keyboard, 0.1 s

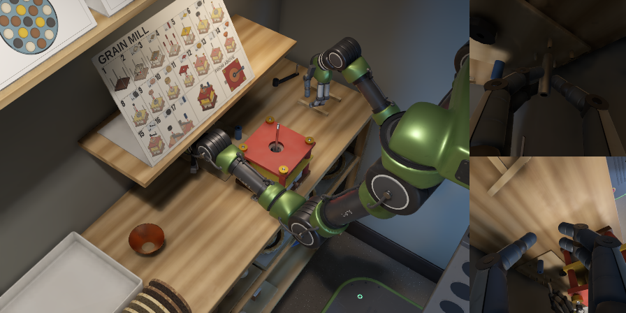R 263 1287 1361, -16 98 -8, 41 0 -91, 29, tips 0 -24 145, 12 23 146, -12 23 146. L -99 1344 1213, 5 73 68, -100 -1 8, 6, tips 0 11 145, 12 -13 146, -12 -11 146. Base. Camera 1427, 1 76 65, 100 -1 0

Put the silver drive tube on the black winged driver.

R> x1 L> d12 r13 s2 i1 q6 j1 x6 middle 0 1 -1
